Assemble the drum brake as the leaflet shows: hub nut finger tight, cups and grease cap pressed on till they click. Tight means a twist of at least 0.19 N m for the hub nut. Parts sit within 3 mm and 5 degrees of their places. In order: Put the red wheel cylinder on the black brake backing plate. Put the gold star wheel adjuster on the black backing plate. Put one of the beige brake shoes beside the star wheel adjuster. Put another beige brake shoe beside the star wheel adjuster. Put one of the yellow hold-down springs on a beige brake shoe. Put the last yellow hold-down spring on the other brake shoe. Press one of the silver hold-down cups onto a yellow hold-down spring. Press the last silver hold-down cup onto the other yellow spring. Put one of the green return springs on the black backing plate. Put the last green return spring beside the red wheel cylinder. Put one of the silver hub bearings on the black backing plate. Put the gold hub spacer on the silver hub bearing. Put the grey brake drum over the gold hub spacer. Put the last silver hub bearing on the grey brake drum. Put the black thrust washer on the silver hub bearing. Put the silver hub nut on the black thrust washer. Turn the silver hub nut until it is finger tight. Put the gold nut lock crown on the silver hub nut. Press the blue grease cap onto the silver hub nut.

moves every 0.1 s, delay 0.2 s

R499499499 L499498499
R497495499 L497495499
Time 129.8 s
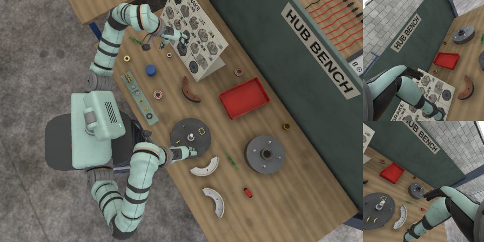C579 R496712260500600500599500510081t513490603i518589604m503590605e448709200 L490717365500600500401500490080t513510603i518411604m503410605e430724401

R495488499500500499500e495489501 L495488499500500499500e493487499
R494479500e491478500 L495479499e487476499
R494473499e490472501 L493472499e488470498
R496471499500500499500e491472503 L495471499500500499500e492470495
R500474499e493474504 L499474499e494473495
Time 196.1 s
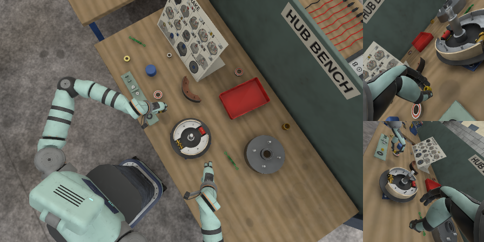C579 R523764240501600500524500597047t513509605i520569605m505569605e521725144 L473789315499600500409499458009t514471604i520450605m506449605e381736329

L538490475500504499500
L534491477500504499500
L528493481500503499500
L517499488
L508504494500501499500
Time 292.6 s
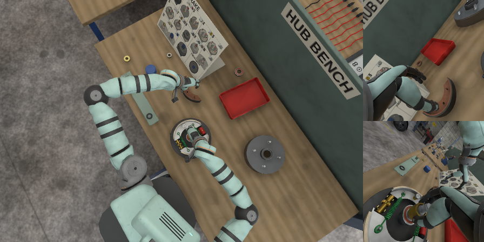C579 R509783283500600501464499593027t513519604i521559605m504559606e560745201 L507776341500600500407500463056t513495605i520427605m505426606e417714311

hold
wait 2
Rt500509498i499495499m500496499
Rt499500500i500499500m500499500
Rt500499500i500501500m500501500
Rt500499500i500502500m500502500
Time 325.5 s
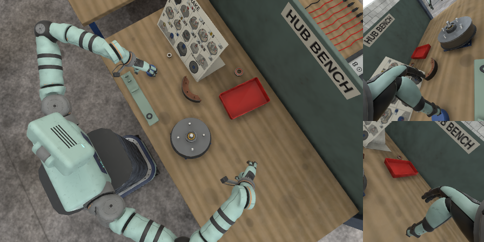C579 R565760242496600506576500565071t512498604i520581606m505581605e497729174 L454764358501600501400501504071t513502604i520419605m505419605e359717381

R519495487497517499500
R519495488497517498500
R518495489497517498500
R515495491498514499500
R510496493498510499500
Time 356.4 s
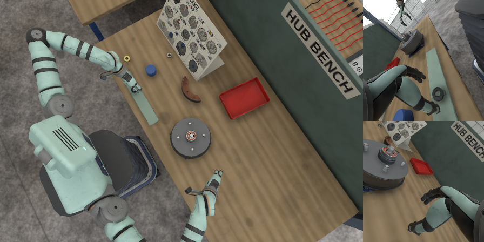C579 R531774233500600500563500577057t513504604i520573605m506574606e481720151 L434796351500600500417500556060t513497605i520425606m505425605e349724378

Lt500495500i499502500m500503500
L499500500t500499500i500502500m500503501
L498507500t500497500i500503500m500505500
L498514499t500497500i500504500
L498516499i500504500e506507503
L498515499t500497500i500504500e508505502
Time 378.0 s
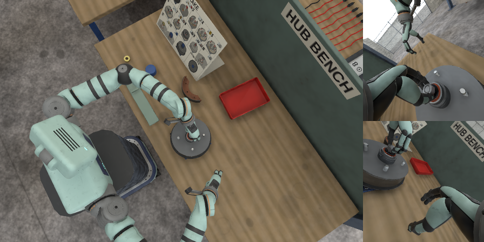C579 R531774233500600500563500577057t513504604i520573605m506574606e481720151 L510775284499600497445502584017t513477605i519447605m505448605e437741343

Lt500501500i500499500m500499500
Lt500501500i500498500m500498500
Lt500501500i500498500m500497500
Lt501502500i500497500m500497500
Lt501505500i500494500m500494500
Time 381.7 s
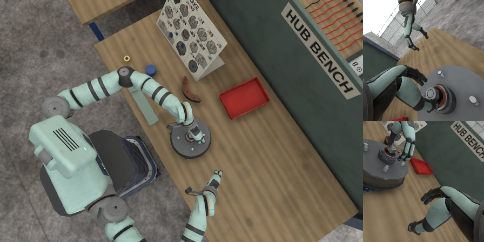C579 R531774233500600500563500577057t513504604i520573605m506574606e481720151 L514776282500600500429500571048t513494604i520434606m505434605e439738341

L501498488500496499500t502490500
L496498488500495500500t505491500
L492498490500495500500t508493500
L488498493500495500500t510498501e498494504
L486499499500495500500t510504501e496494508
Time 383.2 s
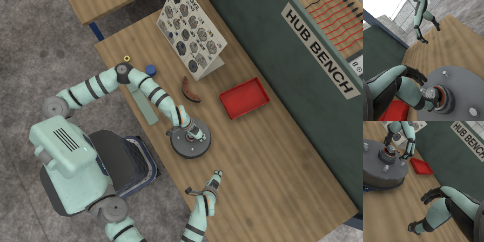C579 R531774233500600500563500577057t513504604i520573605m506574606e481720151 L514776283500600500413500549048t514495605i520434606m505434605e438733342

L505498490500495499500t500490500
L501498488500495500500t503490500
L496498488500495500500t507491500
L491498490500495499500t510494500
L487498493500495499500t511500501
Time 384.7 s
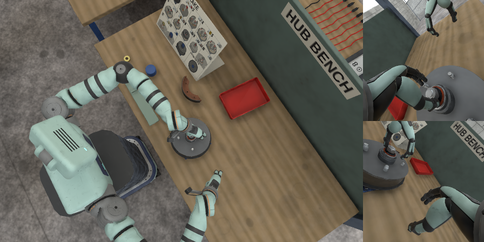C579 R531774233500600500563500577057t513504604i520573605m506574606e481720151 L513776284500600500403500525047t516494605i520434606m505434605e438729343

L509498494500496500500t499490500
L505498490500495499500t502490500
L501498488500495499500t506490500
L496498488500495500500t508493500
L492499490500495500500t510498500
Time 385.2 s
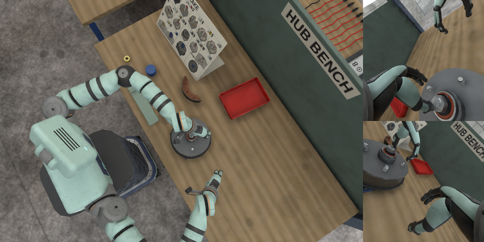C579 R531774233500600500563500577057t513504604i520573605m506574606e481720151 L519776283500600500401500516040t504487604i520434606m505434605e440728337

R498498500 L492499493t509503501
Lt507507501
Lt504509501
Lt501509501
L498498501t498508501
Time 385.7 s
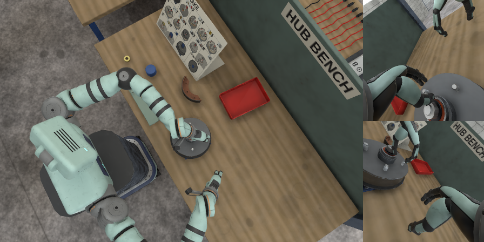C579 R531774233500600500563500577057t513504604i520573605m506574606e481720151 L517776280500600500401500511033t516479604i520434606m505434605e441727335

L494498500500498500500t497506500
L489498501500496499500t496505500
L488498504500495499500t495503500
L489499508500495500500t494502500e496494506
L493499511500496501500t494501500
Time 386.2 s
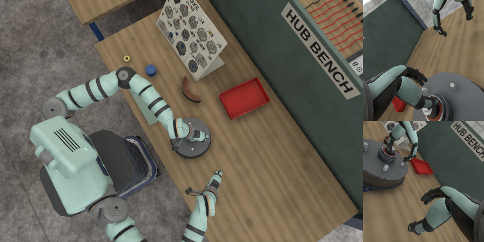C579 R531774233500600500563500577057t513504604i520573605m506574606e481720151 L515776280500600500400500507042t517489604i520434606m505434605e440726337

L497498513500496501500t496499500
L501499512500496500500t497497500
L505498510500495500500t497495500
L508498507500495500500t499495500
L509498503500496500500t500494500
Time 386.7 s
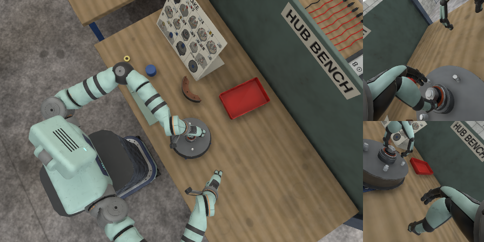C579 R531774233500600500563500577057t513504604i520573605m506574606e481720151 L513776285500600500400500499045t511492605i520434606m505434605e438724340

L509498498500496500500t502493500
L508498494500495499500t504493499
L505498490500495499500t506494499
L501498488500495499500t508496500
L495499488500495500500t508500501
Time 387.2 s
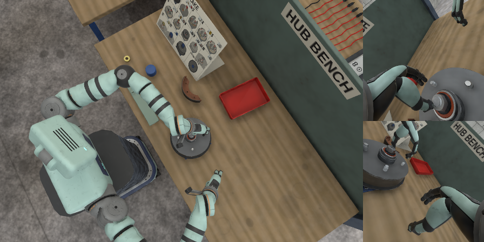C579 R531774233500600500563500577057t513504604i520573605m506574606e481720151 L518776286500600500401500489039t506485604i520434606m505434605e441724334

L490499490500495500500t508504501
L487499494500495499500t506507501
L486499500500495499500t503509501
L487499505500496500500t499509501
L489499508500496500500t496508501
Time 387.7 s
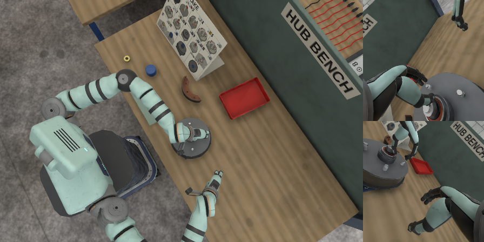C579 R531774233500600500563500577057t513504604i520573605m506574606e481720151 L516776281501600500402501480034t518481603i520434606m505434605e441722332

L493499510500496500500t495505501
L497498512500495501500t495503500
L501498513500495501500t494500500
L505498511500496500500t494497500
L508498507500496500500t495494500
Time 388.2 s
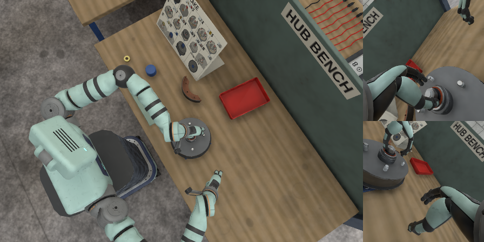C579 R531774233500600500563500577057t513504604i520573605m506574606e481720151 L512776286500600500404500472046t517493605i520434606m505434605e440720335

L510499504500495500500t497491500
L510499499500495499500t500490500
L508498494500495499500t504489500
L504498490500495500500t507491500
L501498486500496500500t510492500
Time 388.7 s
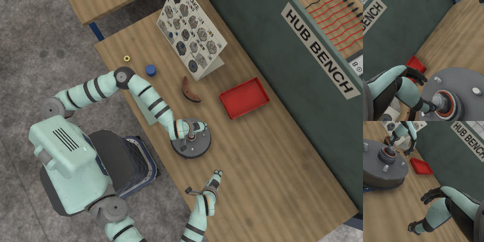C579 R531774233500600500563500577057t513504604i520573605m506574606e481720151 L516776289500600500407500464045t506492604i520434606m505434605e441721333

L498498482t513496500
L494499480t515501501
L487498483t516506502
L481499491500498500500t516512503
L482498500500496499500t505511502
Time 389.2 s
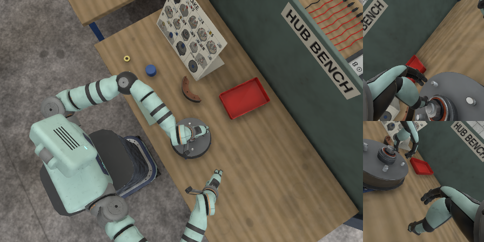C579 R531774234500600500563500577057t513504604i520573605m506574606e481720151 L517776283500600500409500459027t511473602i520434606m505434605e443720327

L487498506500494500500t497506501
L490499506500493501500t494503500
L492499504500494500500t494501500
L494498501500497500500
L496498500500498500500
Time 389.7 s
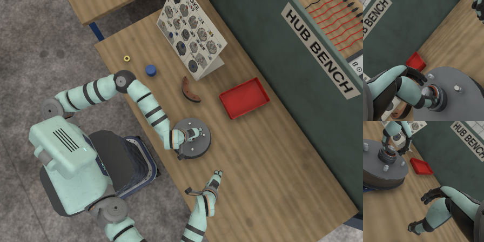C579 R531774233500600500563500577057t513504604i520573605m506574606e481720151 L510776283500600500413500451040t515487604i520434606m505434605e442717329

hold
hold
hold
L498499501500484500500t500496500i500504500m500504500
L498498500500467500500t500492499i500505499
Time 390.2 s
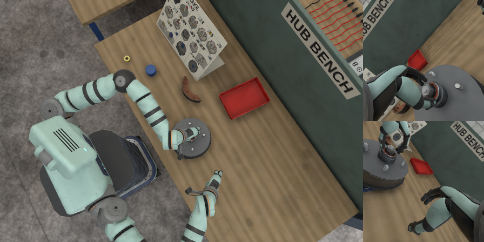C579 R531774233500600500563500577057t513504604i520573605m506574606e481720151 L509776283500600500414500449040t513487605i520434606m505434605e442716329

L499497499500461500500t500498500i500502500m500501500
L499497499500464500500t500497500i500502500m500501500
L499498500500477500500t501488498i500507499m500506499
L498498500t500496500i500505500m500504500
L498498501t500497500i500504500m500504500
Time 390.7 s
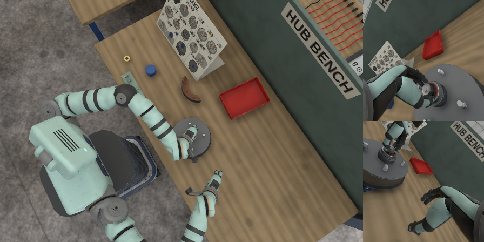C579 R531774233500600500563500577057t513504604i520573605m506574606e481720151 L509776283500600500455500411031t513482604i520438605m505437605e444713313

Lt499504501i500498500m500504501
Li500498500
Lm500502500
Lt501487497i499507499m500505498
Lt503475492i499514497m499511495
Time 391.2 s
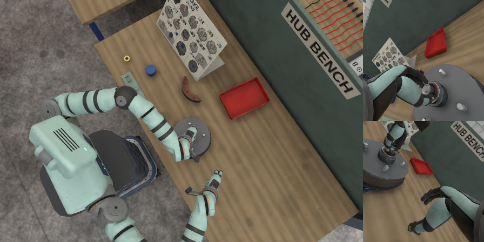C579 R531774233500600500563500577057t513504604i520573605m506574606e481720151 L509776283500600500457500409025t513479604i520440605m505443606e444713311

Lt504469486i498517495m499515493
Lt503472487m499515493
Lt503471487i498516495m500516493
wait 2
Lt503478491i498513496m499513495
L498498500500501500500t502480493i498511497m498512496
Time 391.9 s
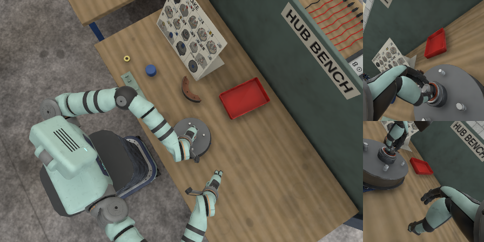C579 R531774233500600500563500577057t513504604i520573605m506574606e481720151 L509776283500600500457500410018t513474604i521444605m506444605e444713311

L498498500500509500500
L498499501500520500500t502480492
L497499502500532500500t503477490i497512496m500514494
L498499501500541500500t502474489i497513496m500515494
L498498501500543499500t500472487i497514495m500515493e491513543
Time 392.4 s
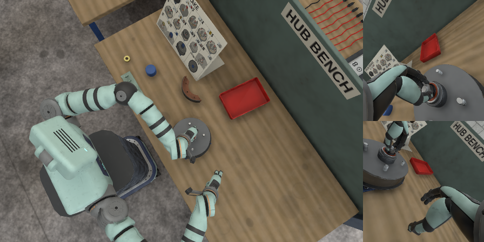C579 R531774233500600500563500577057t513504604i520573605m506574606e481720151 L509776283500600500433500425016t516473604i521445605m504444605e443714320

L498498501499541499500t498473487
L498498501499533500500t495474487
L498498501500523500500i499515494
L499498500500512500500t491475488
Lt489475488
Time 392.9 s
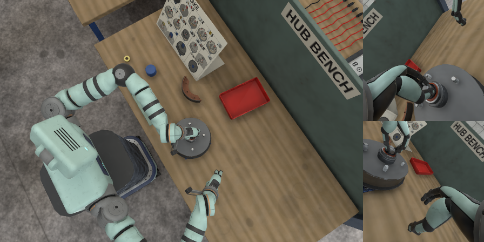C579 R531774233500600500563500577057t513504604i520573605m506574606e481720151 L509776283500600500402500478013t522471603i519445605m503446605e440719336

hold
Lt487475487i498514495
L498498500499502500500
L498498500499510500500
L498498500500517500500t486475487
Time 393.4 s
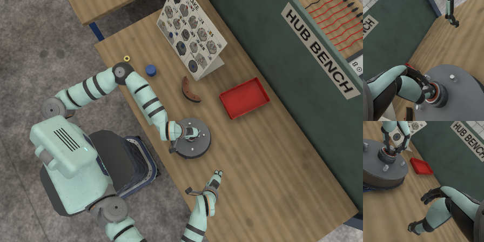C579 R531774233500600500563500577057t513504604i520573605m506574606e481720151 L509776283500600500401500485012t522471603i520446605m503446604e439721338

L498498500500519500500
L498498500500517500500t485475487m502514493
L498498501499510500500
hold
hold
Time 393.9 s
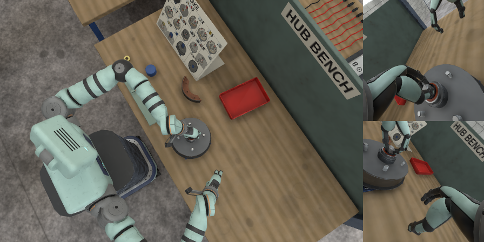C579 R531774233500600500563500577057t513504604i520573605m506574606e481720151 L509776283500600500401500511013t522471603i520446605m503446605e437725343

hold
Lt490479491i499510497m501511495
Lt495493498i500504499m501504499
Lt500501500i500499500m500499500
Lt500501500
L498498500500501500500t499502500i499498500m500498500
Lt498502500i500498500m500498500
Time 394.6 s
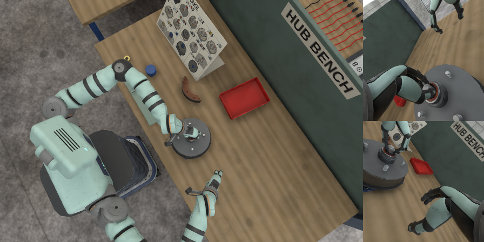C579 R531774233500600500563500577057t513504604i520573605m506574606e481720151 L509776283500600500401500512017t523473603i520444605m503444605e437725343

Lt497508500i500494500m500494500
Lt493514501i500491500m501489500
Lt492512501i500493500m502490500
Lt494507501i500497500m502496500
Lt496502500m501501500
Lt498500500
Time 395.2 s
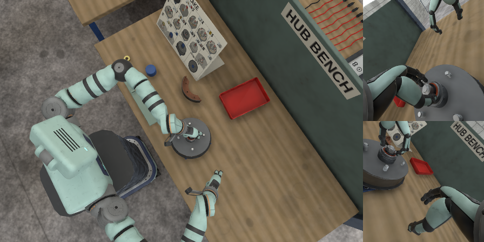C579 R531774233500600500563500577057t513504604i520573605m506574606e481720151 L509776283500600500401500512038t517485604i520435605m504434605e437725343

hold
hold
L499487500
L497477502t500503500i500497500m500497500
L488478513500496500500t500504500i500496500m500496500
L479486526500492500500
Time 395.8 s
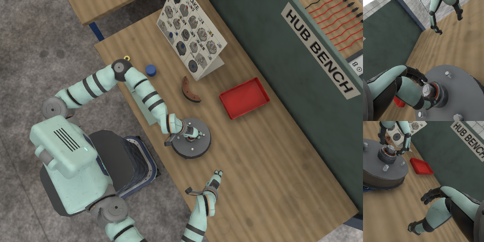C579 R531774233500600500563500577057t513504604i520573605m506574606e481720151 L509774283500600500401500512039t513487604i520435605m505435605e437724343

L472496535500489500500
L468505540500487500500
L467509541500487501500
L467509541500487501500
L467510542501487501500
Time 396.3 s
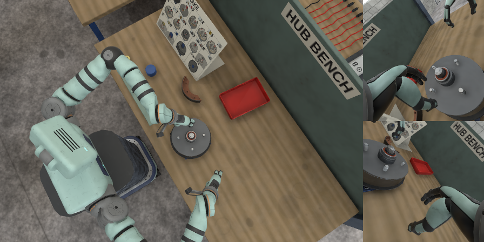C579 R531774233500600500563500577057t513504604i520573605m506574606e481720151 L496770300501600500400501494047t513490604i520431605m505431605e424718358

L467510541500487501500
L467510541500486501500e466497522
L467510541500486501500
L467509542501487501500
L466509542501487501500
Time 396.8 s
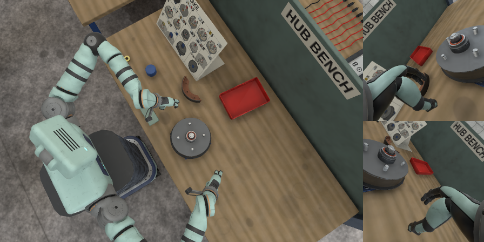C579 R531774233500600500563500577057t513504604i520573605m506574606e481720151 L479776322501600499405501470047t513491604i520431605m505431605e405717372

L467510542500486501500
L467510541500486500500
L467510541501487500500
L467510541500487501500
L467510541500486501500
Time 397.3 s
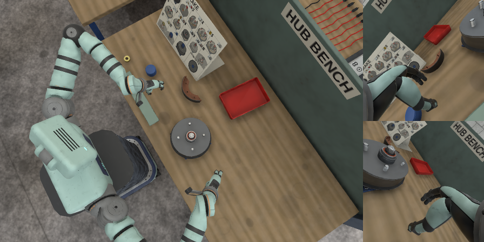C579 R531774233500600500563500577057t513504604i520573605m506574606e481720151 L462782345501600500415501447047t513491604i520431605m505431605e382719379

L467509541501486501500
L467509540500487500500
L468509540500487500500
L468509540501487501500
L468509540501487501500
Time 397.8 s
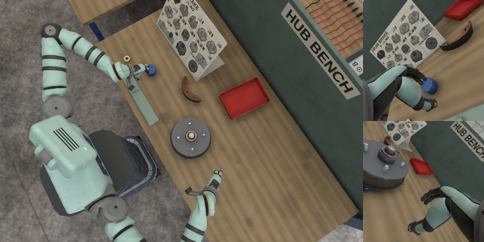C579 R531774233500600500563500577057t513504604i520573605m506574606e481720151 L446787365501600499429500429047t513491604i520431605m505431605e364719380

L468509540500487500500
L469509540500487500500
L471508536501488500500
L475507530501490500500
L484507520500493500500
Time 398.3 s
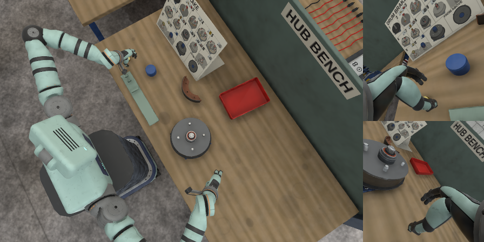C579 R531774233500600500563500577057t513504604i520573605m506574606e481720151 L427793390500600499451499413047t513491604i520431605m505431605e347718375

L492508510
L496507503501499500500
L498504500
hold
hold
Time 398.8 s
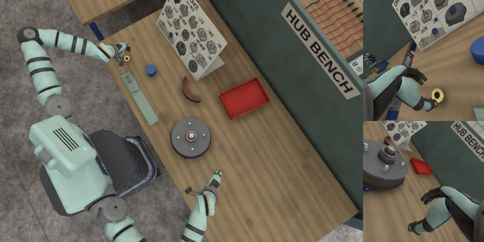C579 R531774233500600500563500577057t513504604i520573605m506574606e481720151 L421798398500600500458500409047t513491604i520431605m505431605e345718375

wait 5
L500499499
hold
L500499499
hold
hold
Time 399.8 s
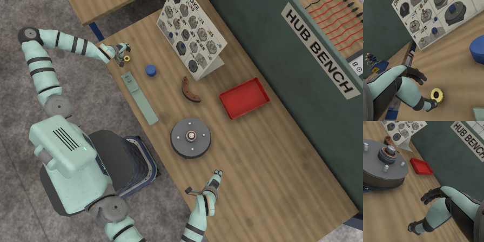C579 R531774233500600500563500577057t513504604i520573605m506574606e481720151 L422798397500600500458500409047t513491604i520431605m505431605e346718375

L498506498500499500500
L498513497
L498516498e510503504
L498515498e509504504
L499512499500500500500
L499509499
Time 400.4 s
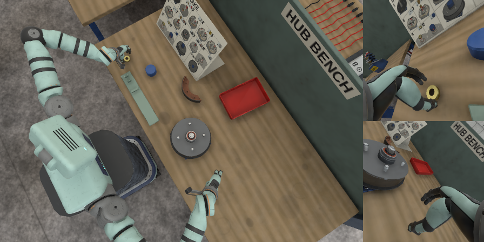C579 R531774233500600500563500577057t513504604i520573605m506574606e481720151 L421804397500600500459500409047t513491604i520431605m505431605e348720376

L499504499
hold
hold
Lt500496500i500503500m500503500
Lt500494500i500505500m500505500
Li500505500
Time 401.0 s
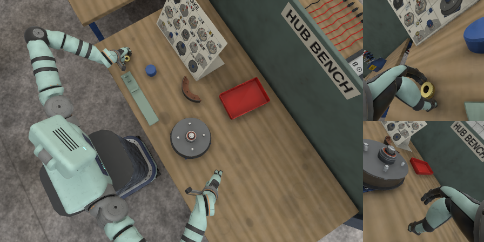C579 R531774233500600500563500577057t513504604i520573605m506574606e481720151 L421808396500600500459500409046t513490604i520432605m505432605e350721377

Lt500495500i500505500m500505500
Lt500496500i500505500m500505500
Lt500496500i500505500m500505500
Lt500496500i500504500m500505500
Lt499500500i499500500m501500500
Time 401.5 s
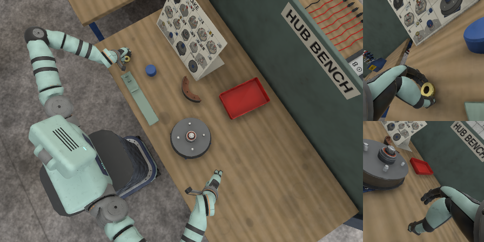C579 R531774233500600500563500577057t513504604i520573605m506574606e481720151 L421808396500600500459500409032t513484604i520439605m505439605e350721377

Lt500494499i499502500m500502499
Lt501487497i499505499m500505498
Lt501483496i499507498m500508497
Li499507498
Lt501484496i499508498m500509497
hold
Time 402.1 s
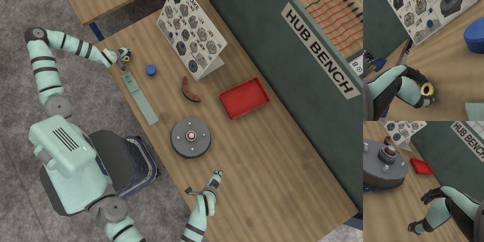C579 R531774233500600500563500577057t513504604i520573605m506574606e481720151 L421808396500600500459500409029t513482604i520440605m505440605e350721377

hold
L499487499
L500475498
L506470490500502500500
L515470480500505500500
L524475470500508500500
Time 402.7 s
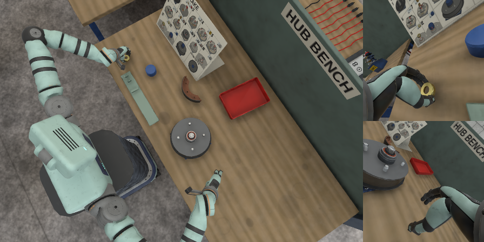C579 R531774233500600500563500577057t513504604i520573605m506574606e481720151 L422802396500600500459500409029t513482604i520441605m506440605e347719376

L529483462500510501500
L532487459500511501500
L532486459500512500500e533501507
L531486458499512499500
L531486458499511499500
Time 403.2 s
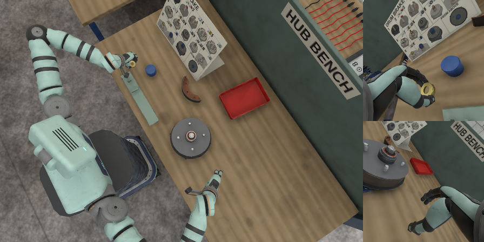C579 R531774233500600500563500577057t513504604i520573605m506574606e481720151 L434792379499600500446500416029t513482604i520441605m506440605e355719378

L532486458500511500500
L532486458500511500500
L532486459499511500500
L531486459499511499500e544496493
L531486459500511499500
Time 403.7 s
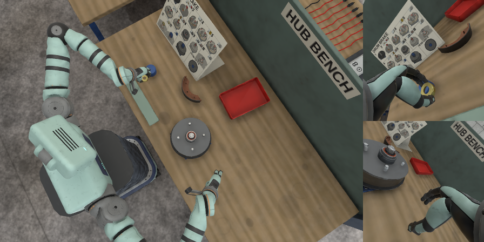C579 R531774233500600500563500577057t513504604i520573605m506574606e481720151 L454784354499600500428500431029t513482604i520441605m506440605e380719379

L531486459500511500500
L531486458499511500500
L531487459499511499500
L531486459500511499500
L531486459500512499500
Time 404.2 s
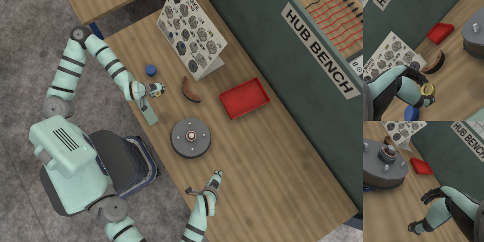C579 R531774233500600500563500577057t513504604i520573605m506574606e481720151 L470778334499600500416499446029t513482604i520441605m506440605e400717374

L531486460499511499500
L531486460499511499500
L531486459500511499500
L531486460500511499500
L531486460499511499500
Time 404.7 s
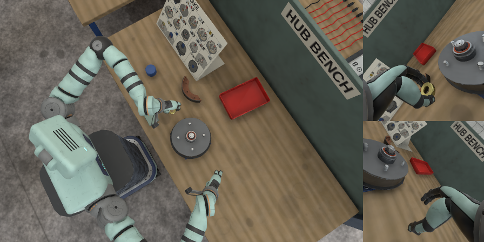C579 R531774233500600500563500577057t513504604i520573605m506574606e481720151 L488771311499600500406499465029t513482604i520441605m506440605e420715361

L530486461499511498500
L527492465499510498500
L523499470499509499500
L514506482500506499500
L505510494
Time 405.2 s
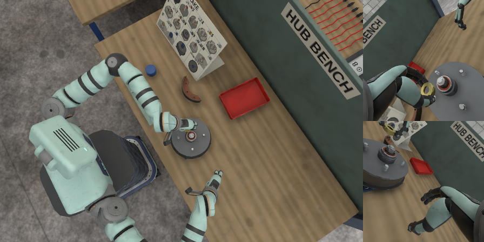C579 R531774233500600500563500577057t513504604i520573605m506574606e481720151 L506766287499600500401499486029t513482604i520441605m506440605e437718341

L501509500
L499504502
L498501501
hold
hold
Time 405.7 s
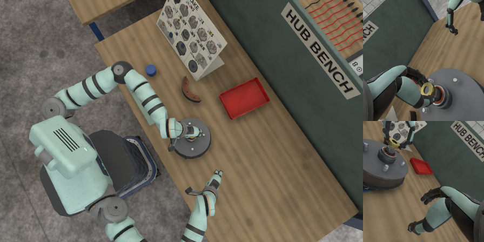C579 R531774233500600500563500577057t513504604i520573605m506574606e481720151 L509770284499600500401499489029t513482604i520441605m506440605e438721339

L499498501
hold
hold
hold
hold
hold
